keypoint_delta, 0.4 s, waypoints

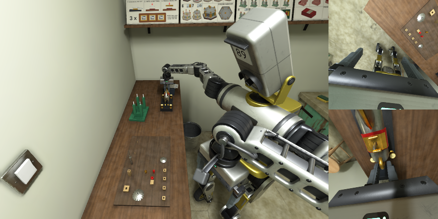R 6 690 1195, -1 99 16, -100 -1 5, 21. L 129 430 221, 0 100 0, -47 0 88, 110. Base. Camera 809, -2 61 80, 100 3 0

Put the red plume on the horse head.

R500460500499500500499501500 L500500500 B500500500
